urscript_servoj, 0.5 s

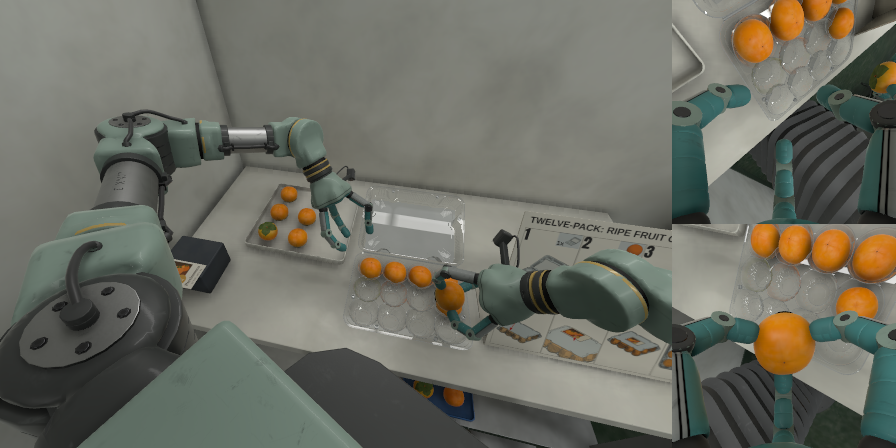R joints 92 27 -108 114 -107 41 -22, 435 54 148, 4 61 -79, 18 -78 -60, 48, tips 0 -31 133, 28 15 134, -29 16 135. L joints 81 69 -92 99 -79 78 -59, 443 289 149, -4 -62 -78, 58 -65 49, 66, tips 0 41 146, 36 -21 146, -35 -20 146. Torso joints 438. Base. Head 39 46. Camera 89 52 625, 54 43 -72, 62 -78 0
servoj([1.6143, 0.4688, -1.8929, 1.9858, -1.8647, 0.7126, -0.3889]) # right
rq_move(169) # right
set_thumb([0.000, -0.031, 0.133]) # right
set_index([0.028, 0.015, 0.134]) # right
set_middle([-0.029, 0.016, 0.135]) # right
servoj([1.4138, 1.2023, -1.6093, 1.7246, -1.3853, 1.3564, -1.0219]) # left
rq_move(137) # left
set_thumb([0.000, 0.041, 0.146]) # left
set_index([0.036, -0.021, 0.146]) # left
set_middle([-0.035, -0.020, 0.146]) # left
set_torso([0.438])
set_base([0.000, 0.000, 0.0000])
set_head([0.6741, 0.7986])

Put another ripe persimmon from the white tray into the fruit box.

servoj([1.7345, 0.1007, -1.9913, 1.6715, -1.7367, 1.0627, -0.4650]) # right
rq_move(196) # right
set_thumb([0.000, -0.029, 0.133]) # right
set_index([0.026, 0.013, 0.133]) # right
set_middle([-0.025, 0.013, 0.134]) # right
servoj([1.5418, 1.2579, -1.7283, 1.7259, -1.8218, 1.5520, -1.0547]) # left
set_base([0.000, 0.000, -0.0003])
set_head([0.6725, 0.7984])
